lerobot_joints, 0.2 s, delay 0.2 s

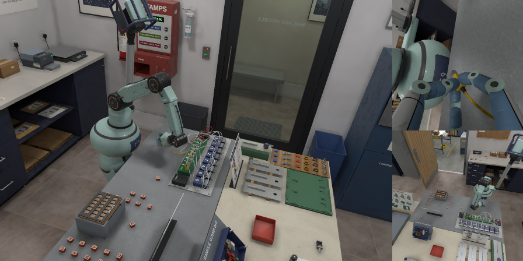R joints 17 46 108 18 81 6, 269 -13 941, -70 52 -50, 40 -30 -87, 5, tips 0 -5 142, 13 2 145, -13 2 145. Torso joints 315. Base. Camera 877 -1496 2023, -21 82 -53, 95 29 8
{"j1.pos": 17.3, "j2.pos": 45.7, "j3.pos": 108.2, "j4.pos": 17.6, "j5.pos": 81.0, "j6.pos": 6.1, "grip.pos": 3, "thumb_x.pos": 0.0, "thumb_y.pos": -5.3, "thumb_z.pos": 141.9, "index_x.pos": 12.9, "index_y.pos": 2.4, "index_z.pos": 144.7, "middle_x.pos": -12.7, "middle_y.pos": 2.5, "middle_z.pos": 145.1, "t1.pos": 314.8, "forward.pos": 0.0, "left.pos": 0.0, "turn_left.pos": 0.0}

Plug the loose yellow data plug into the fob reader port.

{"j1.pos": 17.1, "j2.pos": 44.3, "j3.pos": 108.4, "j4.pos": 17.2, "j5.pos": 82.1, "j6.pos": 6.0, "grip.pos": 9, "thumb_x.pos": 0.0, "thumb_y.pos": 6.6, "thumb_z.pos": 134.0, "index_x.pos": -15.6, "index_y.pos": -7.6, "index_z.pos": 124.7, "middle_x.pos": 16.7, "middle_y.pos": -8.1, "middle_z.pos": 124.2, "t1.pos": 314.8, "forward.pos": 0.0, "left.pos": 0.0, "turn_left.pos": 0.0}
